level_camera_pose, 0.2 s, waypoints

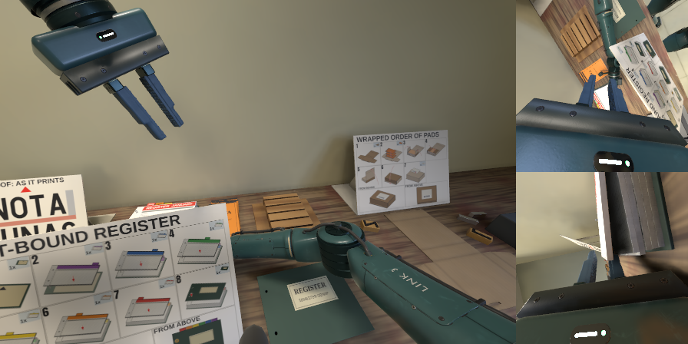R -297 445 354, -93 12 35, 14 99 1, 21. L -140 79 258, 32 93 17, -55 33 -77, 24. Base. Camera 495, 0 54 84, 100 0 0
R426611339407512535514599501021 L465520314532593517445533423024 B500500500

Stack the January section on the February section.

R428611336407512535514599501021
